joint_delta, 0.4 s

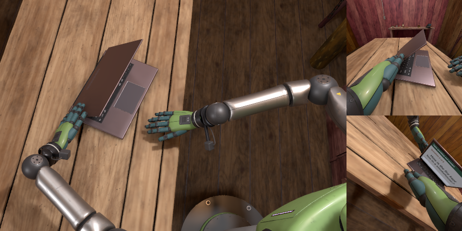R joints 64 14 -93 90 47 -41 27, 494 136 847, 5 9 -99, 49 87 10, 30, tips 56 104 74, 27 144 97, 5 153 103, -18 145 97, -40 123 85. L joints 37 41 -8 48 95 -76 -36, 611 419 895, -6 -63 -78, -94 29 -16, 30, tips 56 -104 75, 27 -144 97, 5 -153 101, -18 -142 101, -40 -123 85. Camera 197 355 1917, 32 -21 -92, -44 -89 5

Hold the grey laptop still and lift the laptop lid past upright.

R500500500500500500500499t500500500i500500500m500500500r500501500l500499499 L401517531629506545557501t500500500i500500500m500499500r500497495l500499499
